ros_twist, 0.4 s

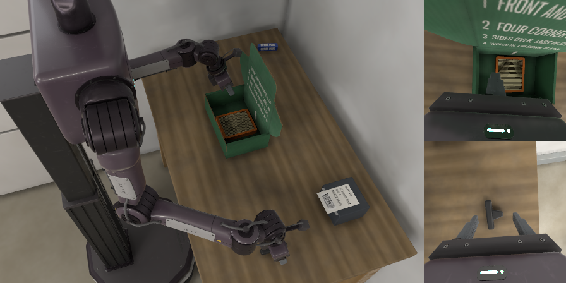R 437 -403 71, 26 -1 -97, -4 -100 0, 78. L 486 185 127, 37 -12 -92, -3 -99 11, 0. Base. Camera 122 -736 1235, 17 54 -82, 95 -30 0

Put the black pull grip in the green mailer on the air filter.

right_twist: {linear: {x: 0.001, y: 0.004, z: -0.059}, angular: {x: 0.00, y: 0.00, z: 0.03}}
right_gripper: {position: 0.074}
left_twist: {linear: {x: 0.000, y: 0.001, z: 0.000}, angular: {x: 0.00, y: 0.00, z: 0.00}}
left_gripper: {position: 0.000}
cmd_vel: {linear: {x: 0.000, y: 0.000}, angular: {z: 0.000}}
